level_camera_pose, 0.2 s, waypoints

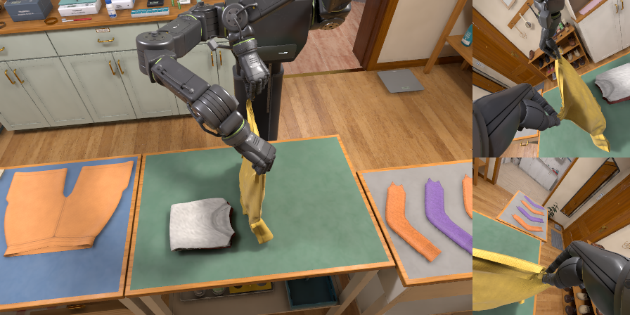R 35 580 450, 0 100 0, 94 0 -34, 0, tips 12 33 105, 14 45 106, 6 38 53, -9 36 47, -18 35 43. L 20 553 687, -1 100 0, -48 0 88, 0, tips 12 -33 105, 14 -45 106, 5 -38 53, -9 -36 47, -18 -35 43. Base. Camera 1695, -3 77 64, 100 4 0
R509645362500600500594500466000t500500500i500500500m500500500r500500500l500500500 L505638422499600500452500588000t500500500i500500500m500500500r500500500l500500500 B500500500

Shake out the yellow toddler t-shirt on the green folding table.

R513650363500600500594500466000t502523491i504479490m500499501r500499500 L510643422499600500449500586000t503478491i504522490r500501500
